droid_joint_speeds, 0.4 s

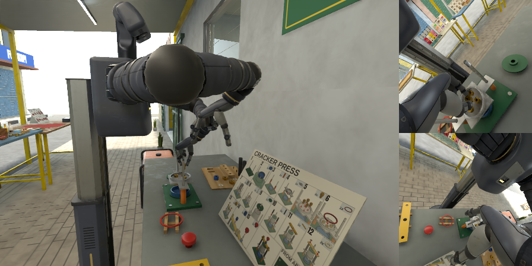R joints 88 72 -82 120 -51 97 89, 319 -266 332, 1 0 -100, -80 60 0, 96, tips 15 -12 123, 24 104 125, 6 106 125, -10 40 66, -21 39 59. L joints 76 19 -102 110 108 -87 -107, 276 48 159, -1 -3 -100, 96 -27 0, 5, tips 15 -33 124, 16 -60 125, 7 -45 63, -10 -42 56, -22 -42 51. Torso joints 850. Base. Camera 162 -871 466, 20 97 -17, 98 -20 1

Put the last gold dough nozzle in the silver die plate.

[0.01, -0.01, 0.00, 0.00, 0.01, 0.00, 0.01, 0.00, 0.000, 0.000, 0.000, 0.000, 0.000, 0.000, 0.000, 0.000, 0.000, 0.000, 0.000, 0.000, 0.000, 0.000, 0.000, -0.09, -0.38, -0.14, -0.07, -0.13, 0.01, -0.09, 1.00, 0.000, 0.000, 0.000, 0.000, 0.000, 0.000, 0.000, 0.000, 0.000, 0.000, 0.000, 0.000, 0.000, 0.000, 0.000, -0.003, 0.000, 0.000, 0.000]
